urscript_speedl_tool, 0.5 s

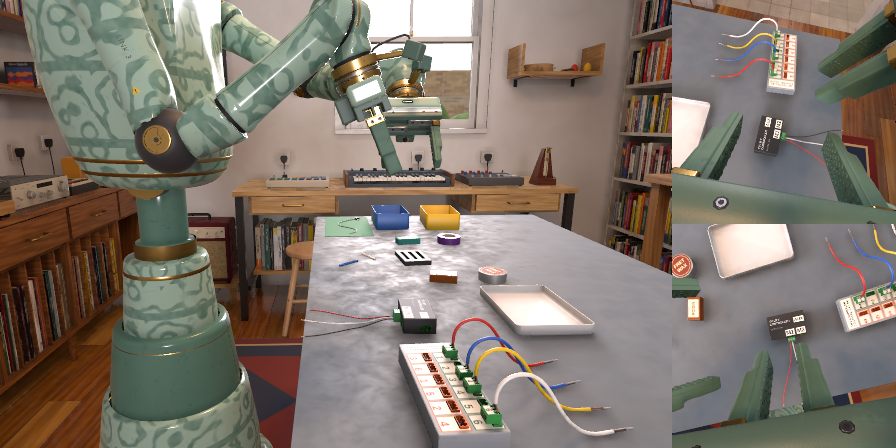R 81 56 659, 37 93 -1, -3 1 -100, 22. L 120 54 728, -2 70 -71, -100 1 3, 72. Camera 308, 0 21 98, 100 1 0

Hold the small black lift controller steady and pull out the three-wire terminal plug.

speedl(in_tool([-0.035, 0.001, 0.082, 0.00, 0.00, 0.00]), a=5) # right
rq_move(203) # right
speedl(in_tool([-0.063, 0.001, 0.063, 0.00, 0.00, 0.00]), a=5) # left
rq_move(88) # left
